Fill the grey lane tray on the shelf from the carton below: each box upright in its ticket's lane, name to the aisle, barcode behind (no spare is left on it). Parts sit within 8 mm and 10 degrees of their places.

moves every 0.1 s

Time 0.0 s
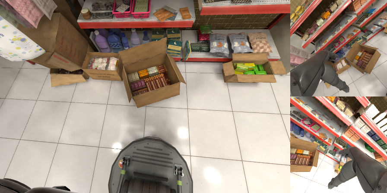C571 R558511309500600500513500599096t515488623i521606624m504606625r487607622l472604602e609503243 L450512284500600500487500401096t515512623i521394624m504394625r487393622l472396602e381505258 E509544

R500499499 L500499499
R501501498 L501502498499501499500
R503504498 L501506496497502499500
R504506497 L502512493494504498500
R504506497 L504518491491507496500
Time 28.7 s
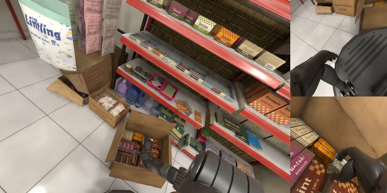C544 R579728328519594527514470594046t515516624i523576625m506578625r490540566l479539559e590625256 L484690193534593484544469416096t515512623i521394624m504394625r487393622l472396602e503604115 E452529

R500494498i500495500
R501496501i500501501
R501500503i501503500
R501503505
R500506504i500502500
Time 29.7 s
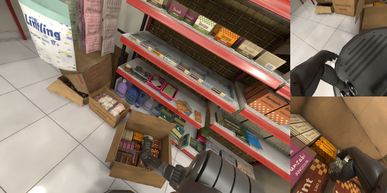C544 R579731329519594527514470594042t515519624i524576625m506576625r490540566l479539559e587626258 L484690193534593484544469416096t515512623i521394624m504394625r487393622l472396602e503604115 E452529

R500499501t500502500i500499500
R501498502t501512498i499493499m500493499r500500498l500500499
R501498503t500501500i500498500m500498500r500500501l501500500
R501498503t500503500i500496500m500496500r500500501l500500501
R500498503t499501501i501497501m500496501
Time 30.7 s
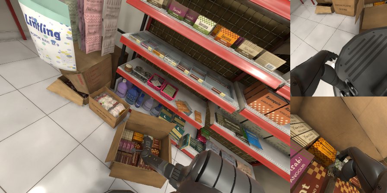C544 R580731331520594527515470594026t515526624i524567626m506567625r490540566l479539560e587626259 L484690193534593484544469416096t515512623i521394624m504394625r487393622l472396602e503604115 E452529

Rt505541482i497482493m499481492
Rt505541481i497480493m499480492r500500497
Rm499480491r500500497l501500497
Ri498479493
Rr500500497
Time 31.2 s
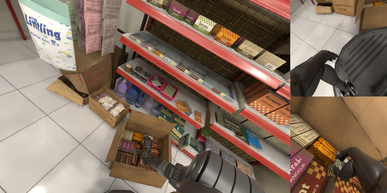C544 R580731331520594527514470594023t515529624i524567625m506567625r490540561l479539555e586626259 L484690193534593484544469416096t515512623i521394624m504394625r487393622l472396602e503604115 E452529

Rr500500497l500500498
hold
R500498500r500501497l500500498
R500494500
R500488500
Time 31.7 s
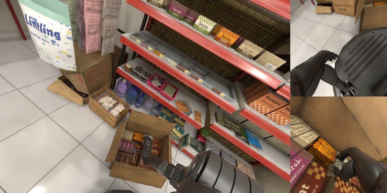C544 R580730331519594527515470594023t515529624i525567625m506567625r491540558l479539553e587626259 L484690193534593484544469416096t515512623i521394624m504394625r487393622l472396602e503604115 E452529

R500479500r499501499l500501499
R500471500
R500468499
R500469500r500501499l500501499
R500476500
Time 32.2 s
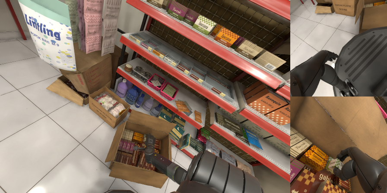C544 R580717331519594527515470594023t515529624i525567625m506567625r490541557l478541552e598620253 L484690193534593484544469416096t515512623i521394624m504394625r487393622l472396602e503604115 E452529

R500484500
R500492500
hold
hold
R500492499500501499500
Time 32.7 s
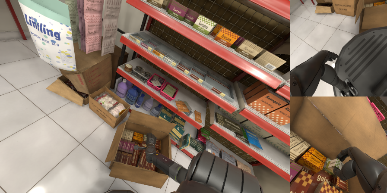C544 R580713331519594527515470594023t515529624i525567625m506567625r490542556l478541551e601618252 L484690193534593484544469416096t515512623i521394624m504394625r487393622l472396602e503604115 E452529

R498484499501502499500e507495498
R494472498504503499500e509493494
R487462497507505499500e507495488
R480450497511508497500e500499482
R475443499514509496500e493505482
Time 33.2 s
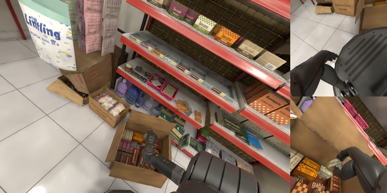C544 R574694330525590535522459589023t515529624i525567625m506567625r490542556l478541551e604616247 L484690193534593484544469416096t515512623i521394624m504394625r487393622l472396602e503604115 E452529

R470438502515510496500e486509484
R470439505514511496500e480514490
R470438510514511497500e476516498
R472439514513510497500e474517505
R474439519511509497500e473517513
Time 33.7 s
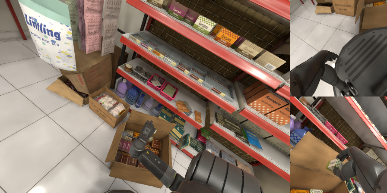C544 R560662336537578550534438571023t515529624i525567625m506567625r490542556l478541551e594622243 L484690193534593484544469416096t515512623i521394624m504394625r487393622l472396602e503604115 E452529

R477439523509509498500e473516520
R481439526507508499500e475514526
R483438528505506500500e475511532
R487438529503504501500e476508536
R489438530502503501500e476505541
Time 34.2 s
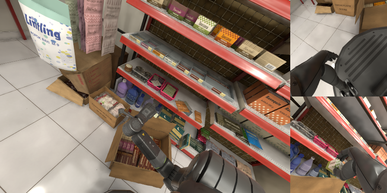C544 R551631349543574552541433561023t515529624i525567625m506567625r490542556l478541551e581628257 L484690193534593484544469416096t515512623i521394624m504394625r487393622l472396602e503604115 E452529

R491439531501502501500e476501545
R493438532500502502500e475496550
R495438531499501502500e474491552
R496437531498500502500e471487553
R497437532497499503500i496479492r500501500l500501500e461486549
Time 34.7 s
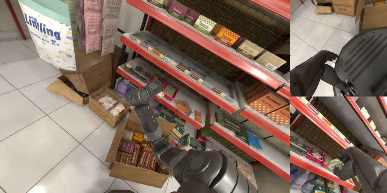C544 R548600366542576549545436562023t515529624i525567625m506567625r490542556l478541551e568626282 L484690193534593484544469416096t515512623i521394624m504394625r487393622l472396602e503603115 E452529

R498437532497498503500e461479549
R499438531496497503500e463472549
R502437532496497502500e462465548
R503439533496497503500
R505441533497497503500
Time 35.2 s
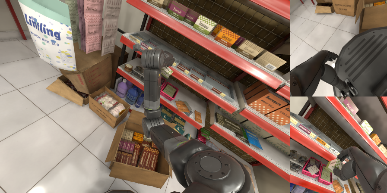C544 R548569383535582544546444569023t515529624i523567625m506567625r490543556l478542551e548610307 L484690193534593484544469416096t515512623i521394624m504394625r487393622l472396602e503603115 E452529

R508450531498498502500
R509460528498498501500
R508475522
R506485514
R503494507
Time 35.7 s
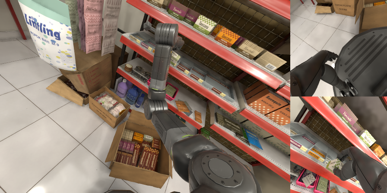C544 R552555395533584542545447571023t515529624i523567625m506567625r490543556l478542551e544594320 L484690193534593484544469416096t515512623i521394624m504394625r487393622l472396602e503603115 E452529

hold
Rt504539481
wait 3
R499498498
hold
R499498498
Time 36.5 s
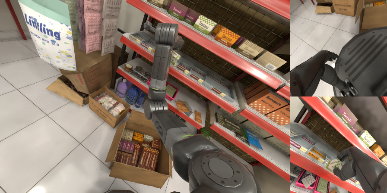C544 R552554395533584543545446571023t515529624i523567625m506567625r490543556l478542551e544593320 L484690193534593484544469416096t515512623i521394624m504394625r487393622l472396602e503603115 E452529

hold
R500498498
hold
R503498503
R508497511500499500500
R513498517t503539482
R514499519500499501500
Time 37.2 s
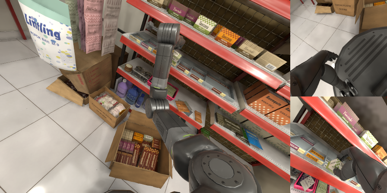C544 R555554399533584543544446572023t515529624i523567625m506567625r490543556l478542551e545592321 L484690193534593484544469416096t515512623i521394624m504394625r487393622l472396602e503603115 E452529

R513500520
R512499521
R512499519
R510499516
R508501512499500500500
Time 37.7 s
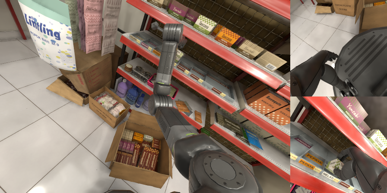C544 R561555409532585543545447572023t514529624i523567625m506567625r490543556l478542551e548588323 L484690193534593484544469416096t515512623i521394624m504394625r487393622l472396602e503603115 E452529

R506504509498499501500
R506505506498499501500
R508503504499500501500
R509502506497500500500
R508504511492500500500
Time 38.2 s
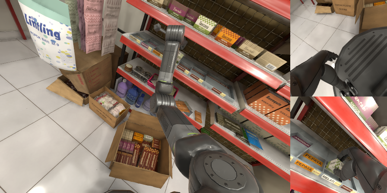C544 R565558414531587539545451574023t514529624i523567625m506567625r490543556l478542551e549586324 L484690193534593484544469416096t515512623i521394624m504394625r487393622l472396602e503603115 E452529

R504506512489499499500
R500506509491499498500
R498504505495500497500
R500503504497500498500
R501502503t501521493i499489497m500490496
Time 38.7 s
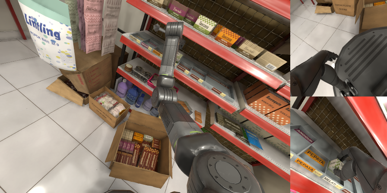C544 R566562418533590527543460581023t514529624i523567625m506567625r490543556l478542551e549580327 L484690193534593484544469416096t515512623i521394624m504394625r487393622l472396602e503603115 E452529

Rt501500500i500499500m500499500
Rt500499500i500501500m500501500
Rt500499500i500502500m500502500
R499499499501500500500t500501500i500501500m500501500
R499499499503500499500t500501500i500501500m500501500
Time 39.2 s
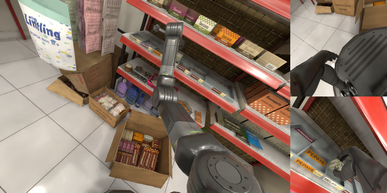C544 R566562419533590527543460581029t514525624i523569625m506569625r490543556l478542551e549580327 L484690193534593484544469416096t515512623i521394624m504394625r487393622l472396602e503603115 E452529

R500499499505500498500t500494499i500505500m500505500r500499502l500499501
R501497499504500497500i500506500m500507500r500497503l501498505
R501495500503500498500t501493500i500506500r500498506
R501494499504500498500r500500504l500499502
R501494499504500498500t501496501i500504500m501503500r500500503l501498503
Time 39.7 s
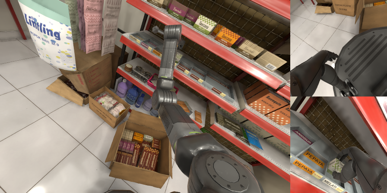C544 R566562419536587533541453578042t515518624i523575625m506576625r490540561l478540556e550583326 L484690193534593484544469416096t515512623i521394624m504394625r487393622l472396602e503603115 E452529

R501494500504500498500t500498500i500502500r500500502
R500494500503500498500t500497500i500503500m500503500r500500502l501499503
R500495499503500498500r500500502
R498495496503500498500m500501500r500500502
R494495490504500498500r500500502l500500501
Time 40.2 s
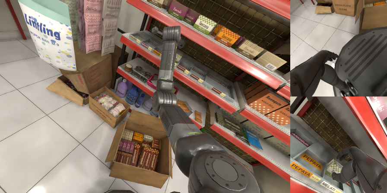C544 R566560419539584538540447575049t515515624i523579625m506579625r490540564l479539558e551584325 L484690193534593484544469416096t515512623i521394624m504394625r487393622l472396602e503603115 E452529

R489496482503500499500e502513494
R486497475502500499500
R486497476l500501501
R489498481
R494498489
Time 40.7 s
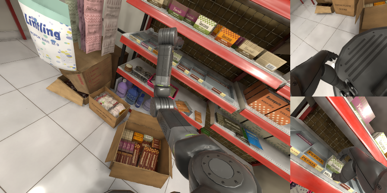C544 R560559410541582541539444573050t515515624i523579625m506579625r490541566l479539560e550591322 L484690193534593484544469416096t515512623i521394624m504394625r487393622l472396602e503603115 E452529

R498498495
hold
hold
R496499493
R493500485
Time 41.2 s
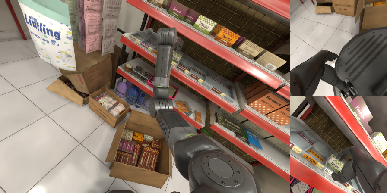C544 R559559407541582541539444573050t515515624i523579625m506579625r490541566l479539560e550591322 L484690193534593484544469416096t515512623i521394624m504394625r487393622l472396602e503603115 E452529

R487506473500501500500
R484514463500503500500t500498500i500502500m500501500
R485529456499505500500
R490543454499507501500
R497554457498509502500m500501500
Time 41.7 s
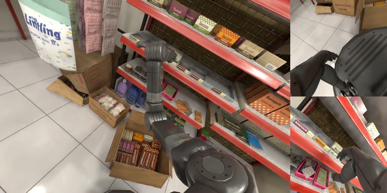C544 R553570390542582538543444571052t515513624i523581625m506580625r490541566l479539560e549605312 L484690193534593484544469416096t515512623i521394624m504394625r487393622l472396602e503603115 E452529

R502559461498510502500
R506560464498510502500e499539454
R509561465498510503500t500498500i500502500m500502500e498536450
R511561466498509503500e503531450
R512562466498509504500e509526450
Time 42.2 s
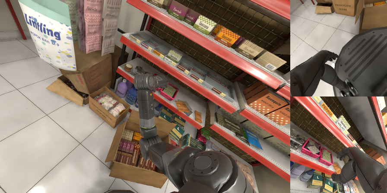C544 R556602371544585529557449564055t515512624i523582625m506582625r490541566l479539560e550624288 L484690193534593484544469416096t515512623i521394624m504394625r487393622l472396602e503603115 E452529

R513560466498508504500
R513558466498508505500
R514560464498507505500e512514448
R515559464498506506500t500498500i500502500m500502500e525508453
R517559465498505506500e534503457
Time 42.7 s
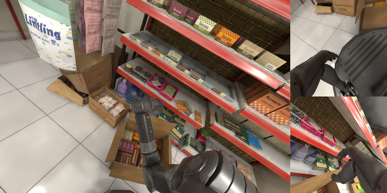C544 R563634353539590521569456558057t515511624i523583625m506583625r490541566l479539560e558633263 L484690193534593484544469416096t515512623i521394624m504394625r487393622l472396602e503604115 E452529

R518559466498505506500t500498500m500502500e544497465
R519559467498504506500e552492473
R521559468498503507500t500498500i500502500m500502500e554487479
R523560471498503508500e540487477
R524559475498502508500e532486481
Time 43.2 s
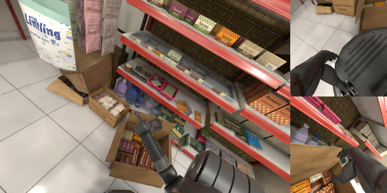C544 R574668335529595515578468554063t515508624i523586625m507586625r490541566l479539560e581629248 L484690193534593484544469416096t515512623i521394624m504394625r487393622l472396602e503604115 E452529

R526561478497501508500e525488484
R529561483497500507500t500497500i500502500m500502500e518491487
R531561490498499507500e510494494
R531560495498498506500m500502500e506497502
R528554500498498506500e503500510
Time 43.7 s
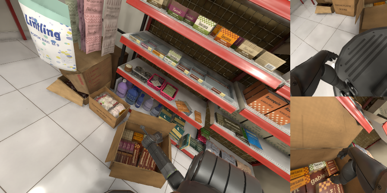C544 R589701329517598511580480556068t515505624i523588625m507588625r490541566l479539560e590624244 L484690193534593484544469416096t515512623i521394624m504394625r487393622l472396602e503604115 E452529

R522545504498499505500e499502515
R514531506
R507519503499500501500
R502509500
hold
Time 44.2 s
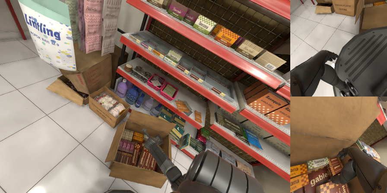C544 R594714330513599509581484557068t515505624i523588625m507588625r490541566l479539560e588626249 L484690193534593484544469416096t515512623i521394624m504394625r487393622l472396602e503604115 E452529

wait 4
R500499501
hold
hold
hold
R499502501
